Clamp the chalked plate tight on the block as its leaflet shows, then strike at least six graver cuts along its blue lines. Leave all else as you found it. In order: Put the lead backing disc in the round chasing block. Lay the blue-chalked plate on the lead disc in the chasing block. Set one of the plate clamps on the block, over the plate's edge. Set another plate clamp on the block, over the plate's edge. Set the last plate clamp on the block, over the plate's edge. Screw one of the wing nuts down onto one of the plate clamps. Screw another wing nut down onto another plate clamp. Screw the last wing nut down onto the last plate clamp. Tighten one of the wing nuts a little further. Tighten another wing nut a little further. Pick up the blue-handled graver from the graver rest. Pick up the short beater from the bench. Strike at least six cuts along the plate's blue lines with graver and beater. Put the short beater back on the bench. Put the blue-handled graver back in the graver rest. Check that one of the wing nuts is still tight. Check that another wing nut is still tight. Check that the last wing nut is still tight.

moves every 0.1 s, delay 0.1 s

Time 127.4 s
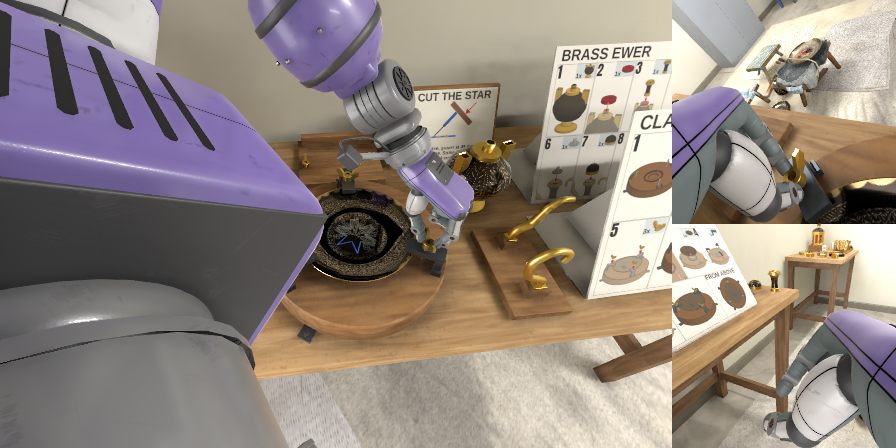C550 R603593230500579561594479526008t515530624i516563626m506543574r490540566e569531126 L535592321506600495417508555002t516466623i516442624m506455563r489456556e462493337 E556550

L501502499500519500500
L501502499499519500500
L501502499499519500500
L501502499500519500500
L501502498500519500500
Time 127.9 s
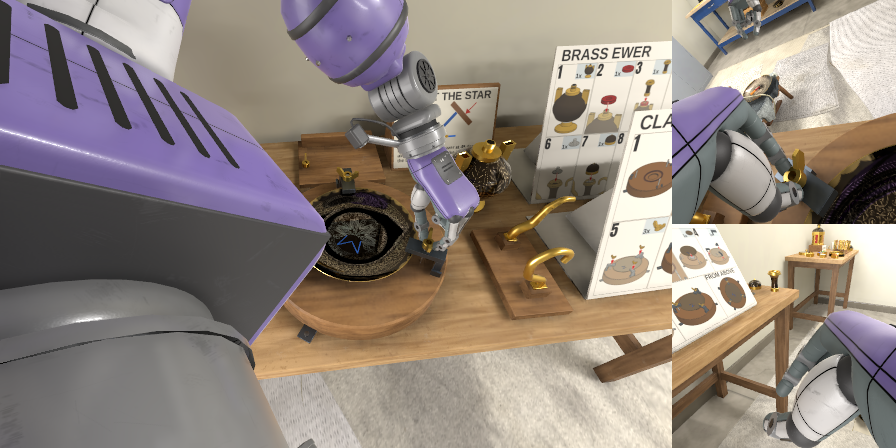C550 R603593230500579561594479526008t515530624i516563626m506543574r490540566e569531126 L535592321504600493441508580002t516465623i516441624m506455563r489456556e469495338 E556550

L501502498500518500500
L500502499500511501500
hold
L500502499500501500500
hold
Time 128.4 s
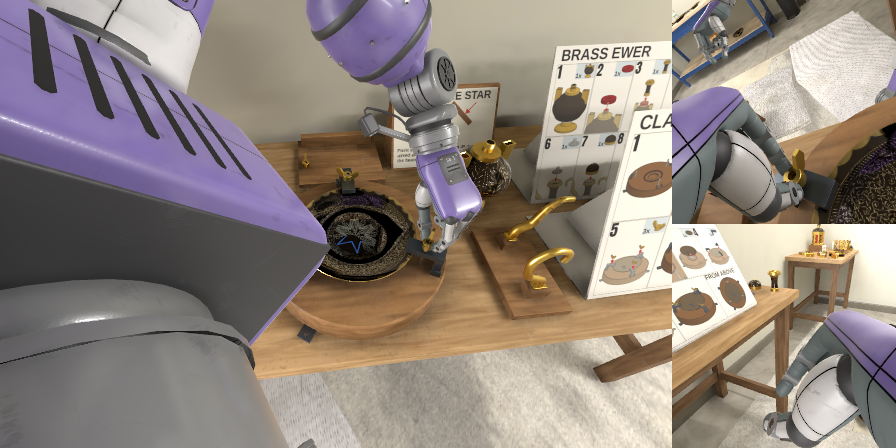C550 R603593230500579561594479526008t515530624i516563626m506543574r490540566e569531126 L535593321502600493458508590002t516465623i516441624m506455563r489456556e475496338 E556550

Lt502476490i504523489
L500501499t500492497i501508497
L499500500t500501500i499500500
L498499500501500501500t500501500i499499500
L497497501502500501500t501501500i500499500
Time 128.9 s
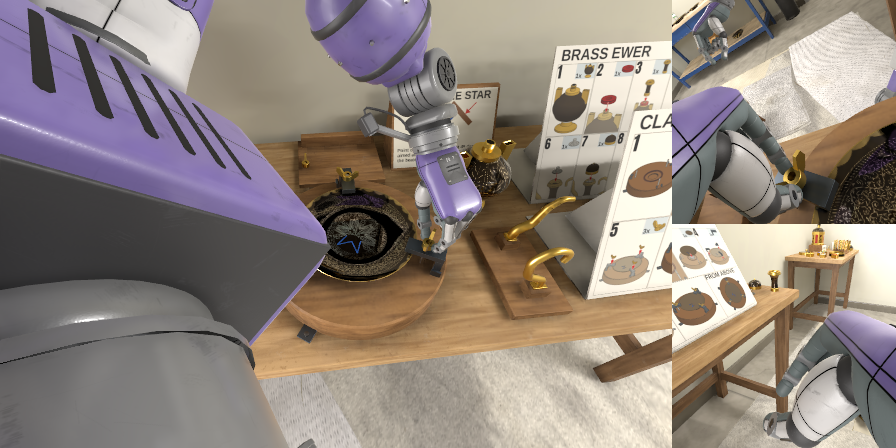C550 R603593230500579561594479526008t515530624i516563626m506543574r490540566e569531126 L535592321502600493458508590005t515467623i516439625m506455563r489456556e475496338 E556550

L496495502504500501500t501502500i500499500
L495494502505500501500t501507500i500496499m500500502r500501501
L490495501t500512501i500489500r501502505
L485498501502500501500t500512501i500487500m500502507r501503506
L484500505t499508501m500502508r500502507
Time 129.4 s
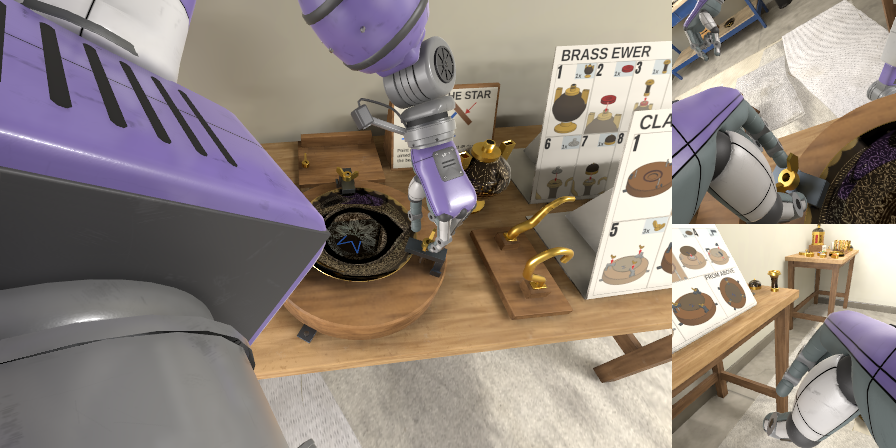C550 R603593230500579561594479526008t515530624i516563626m506543574r490540566e569531126 L531590321501600499458501591020t516476624i515428625m506455565r490458559e473492337 E556550

L487500508i500495499m500501507r500501505
L491500512i500499500m500499504
L495500515i501502500m500499502r500500502
L501500515i501505500
L507500515i500507500m500500501
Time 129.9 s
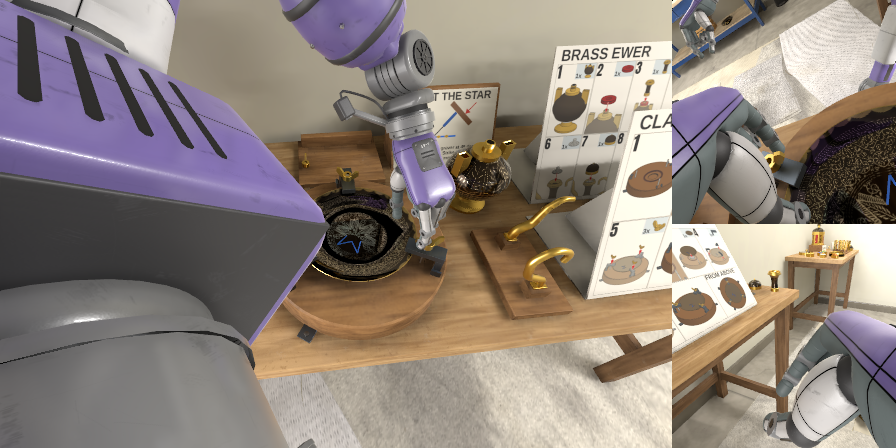C550 R603593230500579561594479526008t515530624i516563626m506543574r490540566e569531126 L526590327500600500458500591031t515482625i515416625m506456573r490460566e468492337 E556550

L512500511i499508500
L515500507i499508500
L517501501i499507500
L517501496i498504500
L514500490i498500500e508502500
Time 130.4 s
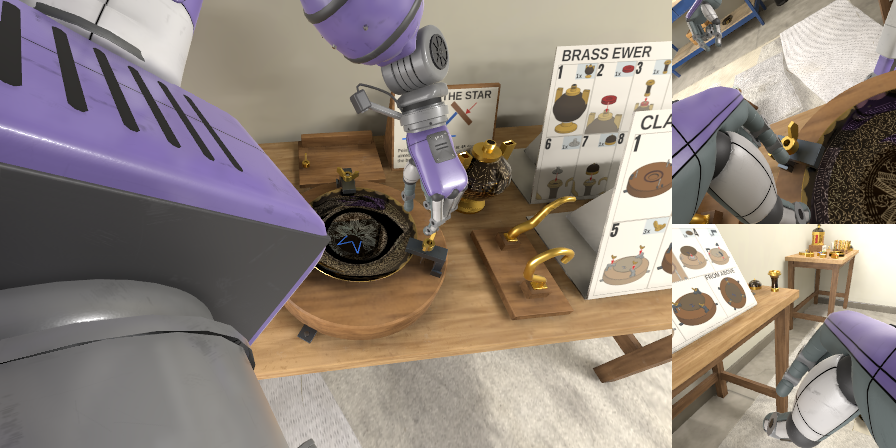C550 R603593230500579561594479526008t515530624i516563626m506543574r490540566e569531126 L533590330500600499458500591025t515482625i516428625m506456574r490460566e474494337 E556550

L509500486i498497500e501502501
L503500484i499494501e496503502
L497500484i499492501
L491501487i499492501
L487501490i500493500
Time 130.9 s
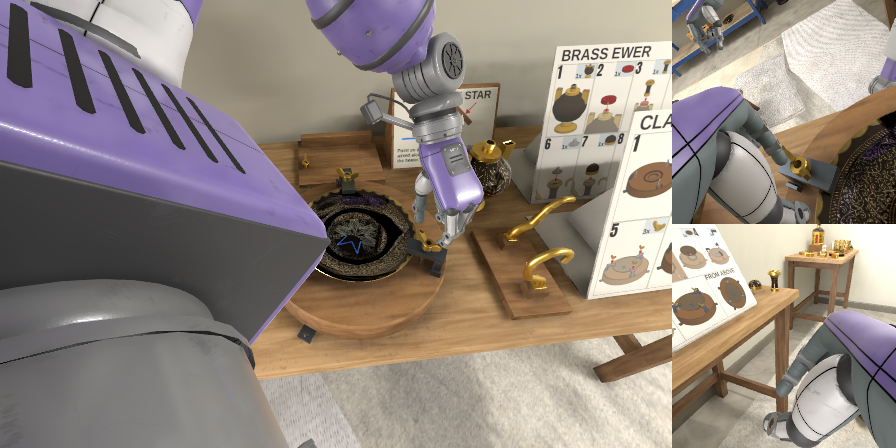C550 R603593230500579561594479526008t515530624i516563626m506543574r490540566e569531126 L535590323500600500458500591026t515482625i514426626m507456574r490460566e474494338 E556550

L485500495
L484500501
L486500507
L490500511i502503500
L495500514i502504500
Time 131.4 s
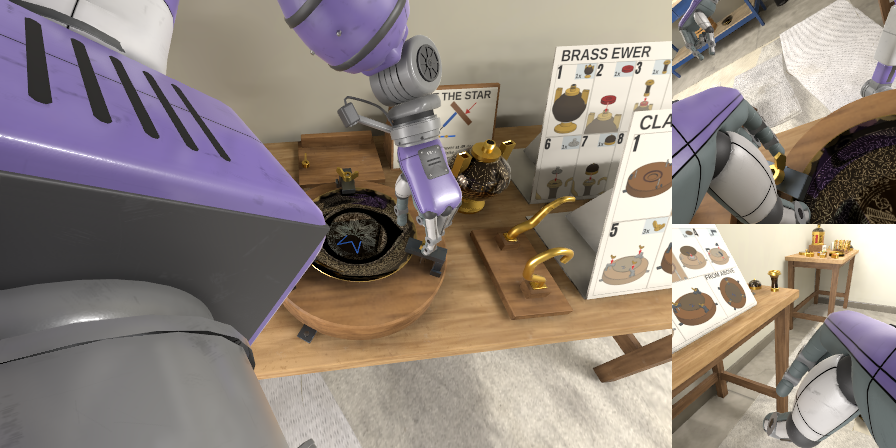C550 R603593230500579561594479526008t515530624i516563626m506543574r490540566e569531126 L527590323500600500458500591030t515482625i514418625m506456574r490460566e467493338 E556550

L500500516i502506500
L505501515i501507500
L510501512i500508499
L514500508i499508499
L517500503i499506499
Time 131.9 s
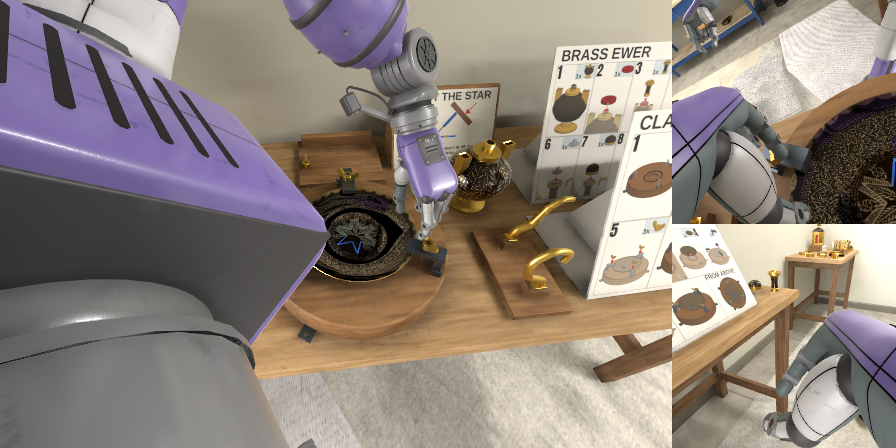C550 R603593230500579561594479526008t515530624i516563626m506543574r490540566e569531126 L529591330500600499458501591027t515482625i517423625m506456574r490460566e468496339 E556550

L517500497
L515500493
L509500494i498497501
Li498494501
L501500499i498493501
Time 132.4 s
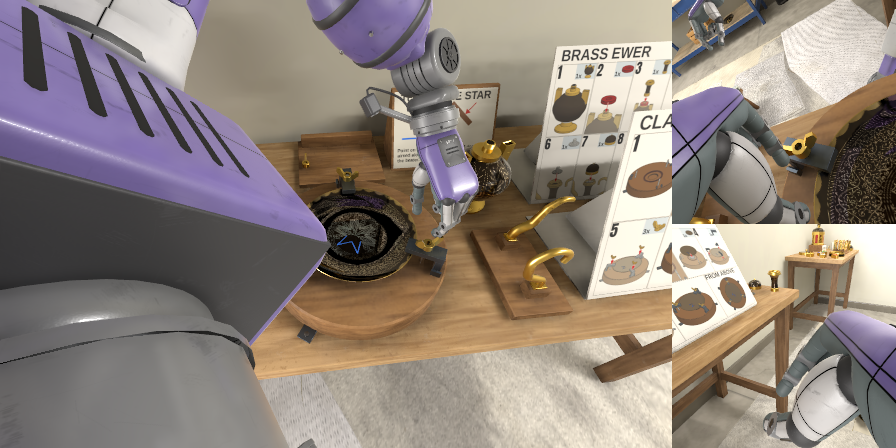C550 R603593230500579561594479526008t515530624i516563626m506543574r490540566e569531126 L535591329500600500458500591024t515482625i516430625m506456574r490460566e474496338 E556550

Li499493501
L501500499i499493501
L501500494i499493500
L502500487i499493500
L499500484
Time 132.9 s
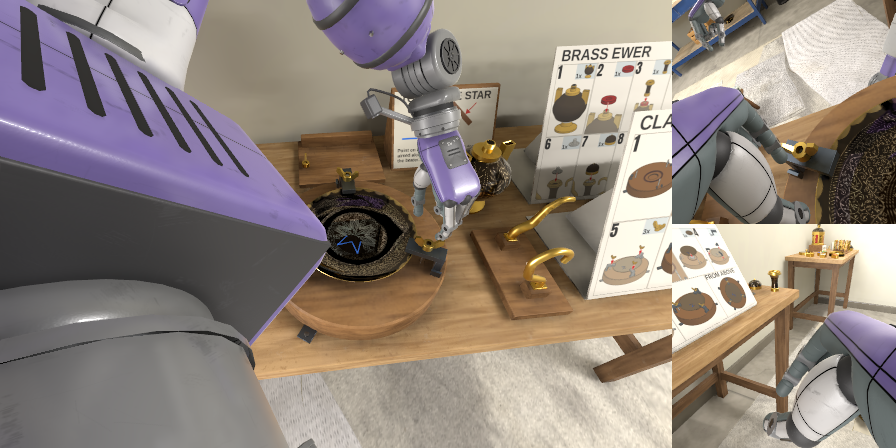C550 R603593230500579561594479526008t515530624i516563626m506543574r490540566e569531126 L536590327500600500458500591026t515482625i514425625m507456574r490460566e474496338 E556550

L494501485i500495500
L488501489
L485500494i501499500
L485500499i501501500
L485500504i502502500
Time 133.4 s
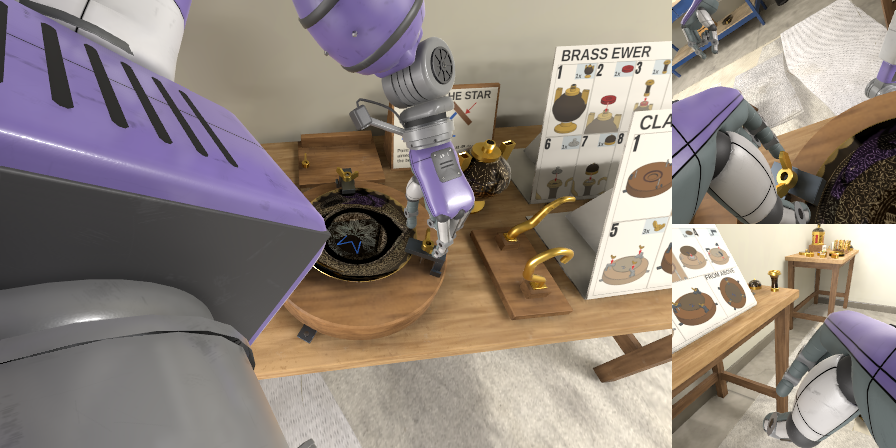C550 R603593230500579561594479526008t515530624i516563626m506543574r490540566e569531126 L531591322500600500458500591029t515482625i514419625m506456574r490460566e471493337 E556550

L488500510i502503500
L492500514i502504500
L497500516i501506500
L503500515i500507500
L509501513i500507500
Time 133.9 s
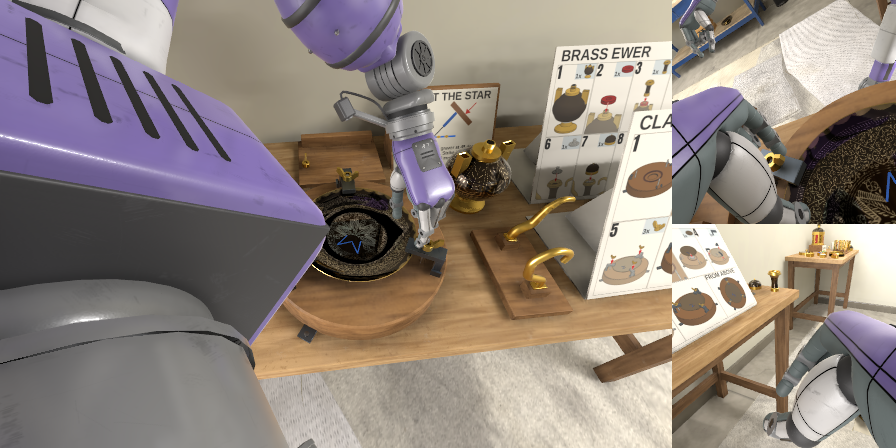C550 R603593230500579561594479526008t515530624i516563626m506543574r490540566e569531126 L527591328500600499458501591029t515482625i516419626m506456574r490460566e466494338 E556550

L513500510i500507499
L516500506i499506499
L517500500
L515500494i498500500
L512500489i498497501
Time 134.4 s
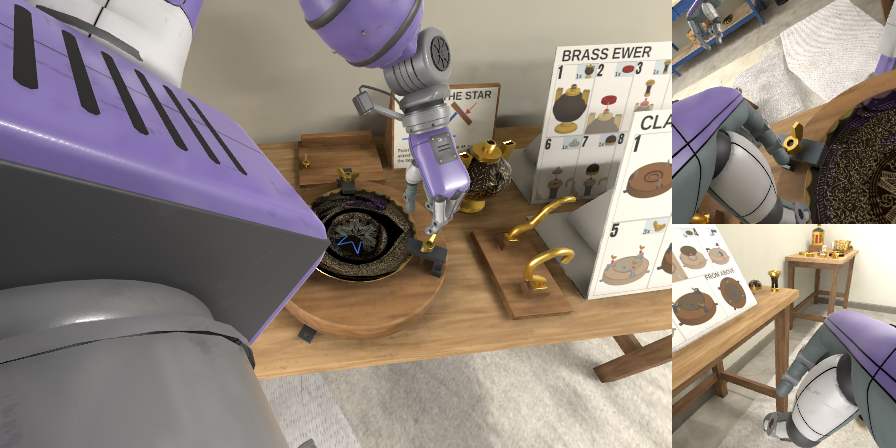C550 R603593230500579561594479526008t515530624i516563626m506543574r490540566e569531126 L533591330500600500458500591024t515482625i516429625m506456574r490460566e472496338 E556550

L506501485i499495501
L501501484i499493501
L495500485i499493501
L490500487i499493500
L486501493i500495500
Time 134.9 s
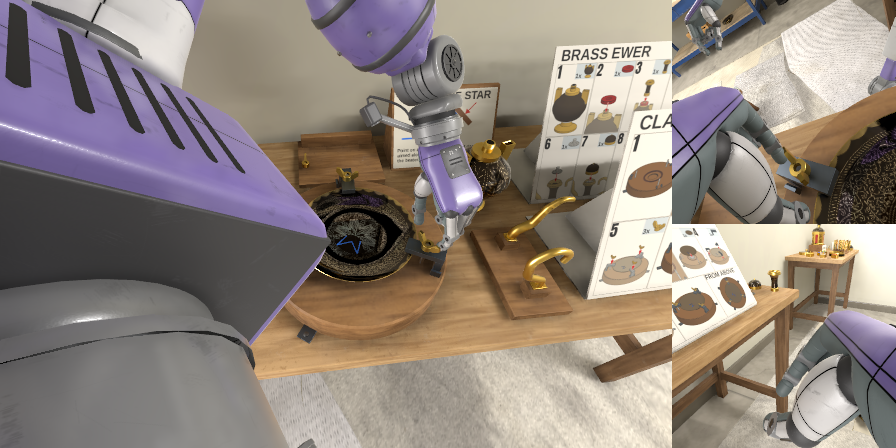C550 R603593230500579561594479526008t515530624i516563626m506543574r490540566e569531126 L534591323500600500458500591026t515482625i514425626m507456574r490460566e474494337 E556550

L484500498
L484500503
L487500508i501501500
L491500513i502503500
L496500515i502504500
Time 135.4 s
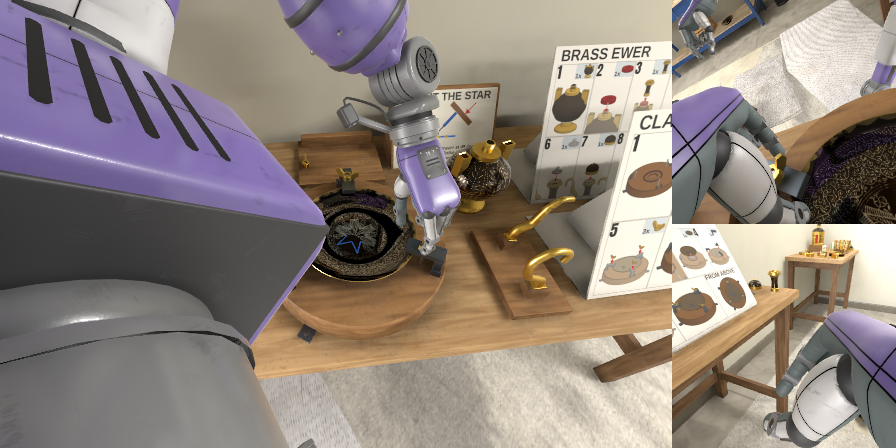C550 R603593230500579561594479526008t515530624i516563626m506543574r490540566e569531126 L527591324500600500458501591030t515482625i514418626m506456574r490460566e468493338 E556550

L502501515i501506500
L507501515i500507499
L512500512i500508499
L515500507
L517500501i499504500
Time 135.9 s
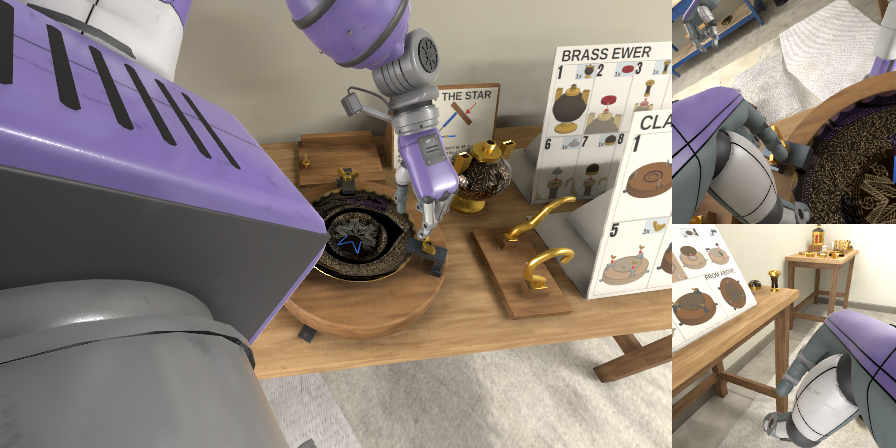C550 R603593230500579561594479526008t515530624i516563626m506543574r490540566e569531126 L530591330500600499458500591027t515482625i516424625m506456574r490460566e469495338 E556550

L516500495
L512500490i498498500
L509500486i498496501
L505500489i498494501
Li499493501
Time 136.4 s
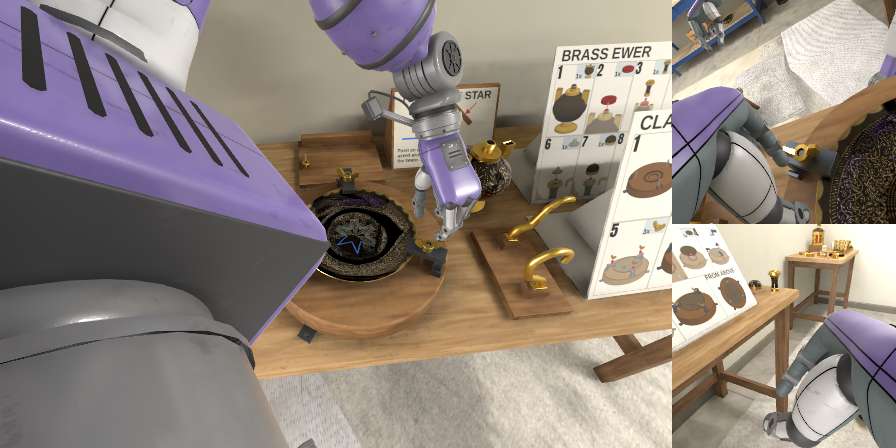C550 R603593230500579561594479526008t515530624i516563626m506543574r490540566e569531126 L536591327500600500458500591024t515482625i515429625m507456574r490460566e475495338 E556550

Li499493500
Li500493500
Li500493500
hold
hold
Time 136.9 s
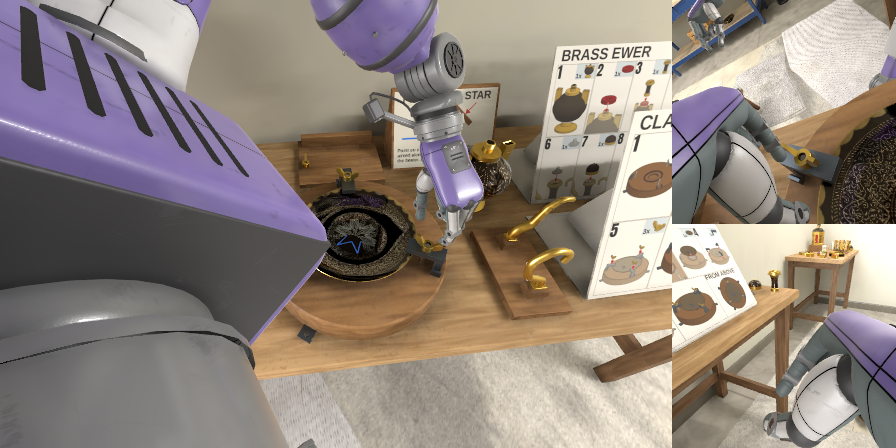C550 R603593230500579561594479526008t515530624i516563626m506543574r490540566e569531126 L536591326500600500458500591027t515482625i514423625m507456574r490460566e475495338 E556550

hold
hold
L500490501t500495500i501503501
L499479504t500494500i501504500
L496475508500495500500i501505500
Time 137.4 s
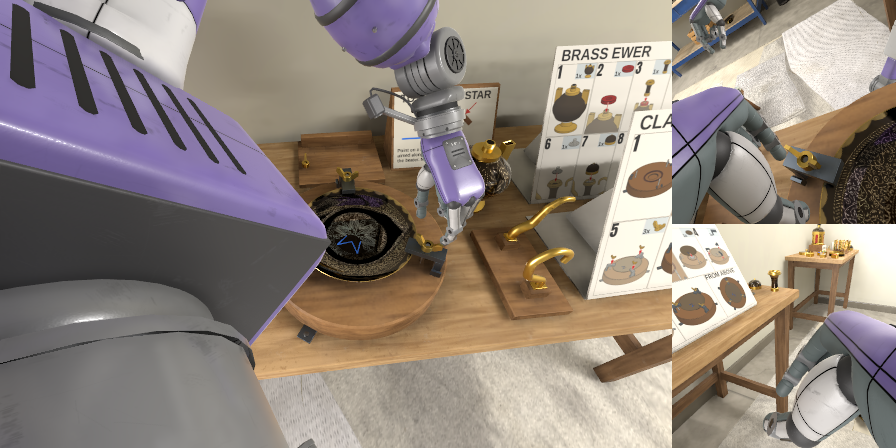C550 R603593230500579561594479526008t515530624i516563626m506543574r490540566e569531126 L536588326500600500458500591025t515479625i515423626m506456574r490460566e475494337 E556550

L491478513500489500500t500497500i500506500
L485487520500484500500
L481496524500482500500i500501500e469501500
L479501526500482500500t500493499i500506499m500500499r500500499
L479503526500482500500t499500500i500502500m499500500r501500500
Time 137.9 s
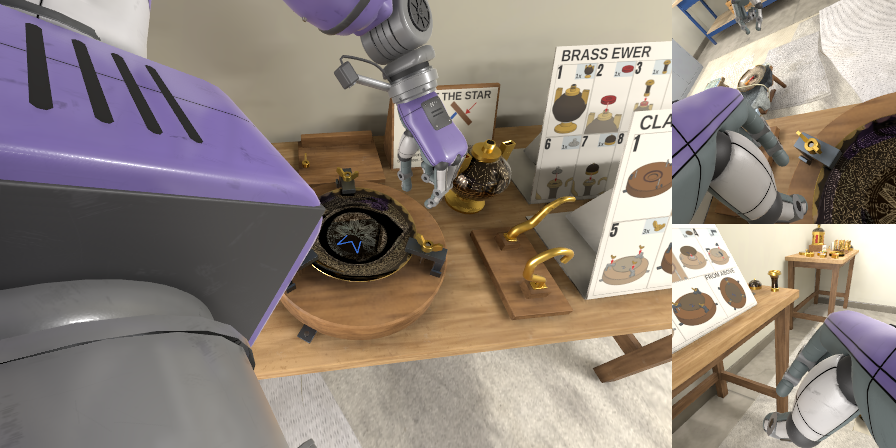C550 R603593230500579561594479526008t515530624i516563626m506543574r490540566e569531126 L529581336501600499436501577017t515475625i515429626m507456574r490460566e462490336 E556550

L479503526501481501500t500501500r500500501
L479503526501481501500t500503500m500500501r500500501
L478502526500481500500
L478502526500481500500
L478503526500481500500
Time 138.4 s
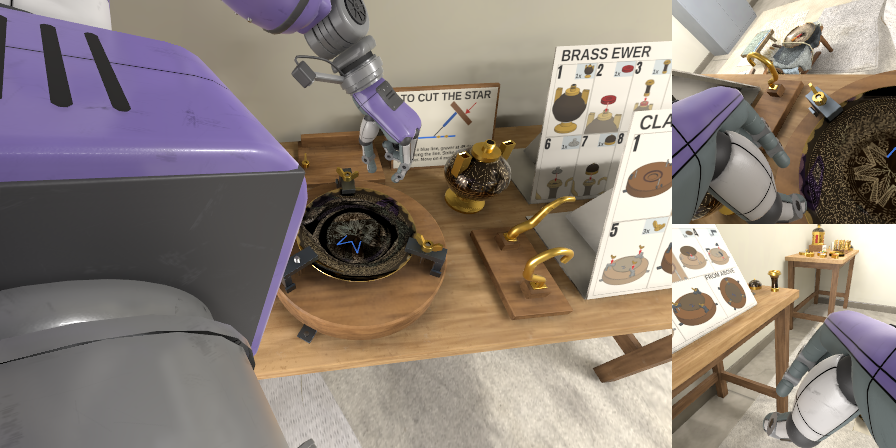C550 R603593230500579561594479526008t515530624i516563626m506543574r490540566e569531126 L517582350501600499414501550016t515475624i515431626m506457574r490460566e449491334 E556550

L478503526500482501500
L479502525500482501500
L479502525501481500500
L478502525501481500500
L478502525500482501500
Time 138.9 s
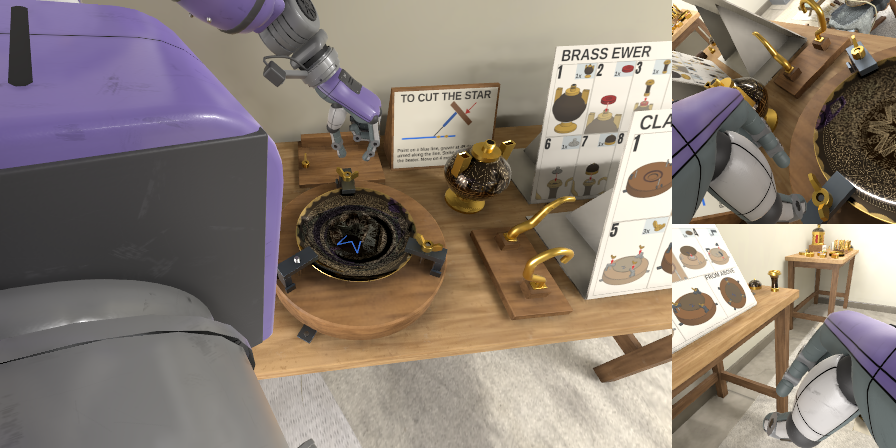C550 R603593230500579561594479526008t515530624i516563626m506543574r490540566e569531126 L505583364501600500401501517016t515475624i515431626m506457574r490460566e440491331 E556550

L478502526500481501500
L478503526500481500500
L477503526501481500500
L477504525501481500500
L479504524500482500500
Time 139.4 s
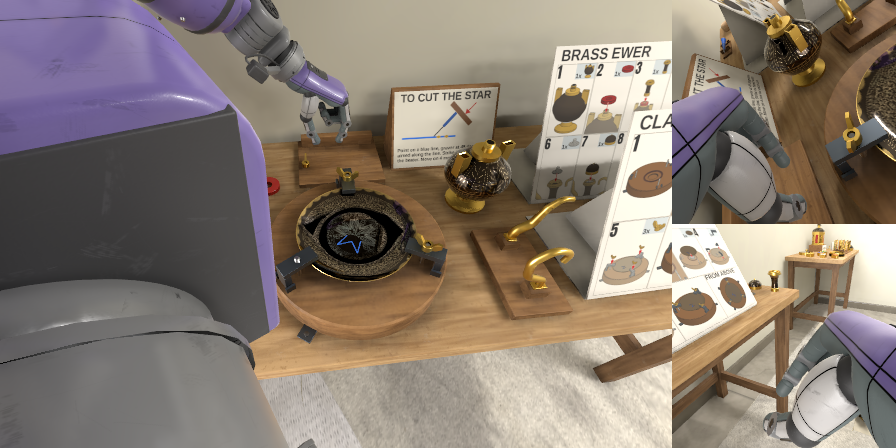C550 R603593230500579561594479526008t515530624i516563626m506543574r490540566e569531126 L493585378501600500402501481016t515475624i515431626m506457574r490460566e436491329 E556550

L478506525500482501500
L479508524500482501500
L479511523500482500500
L480520521501488500500
L482529519501494500500
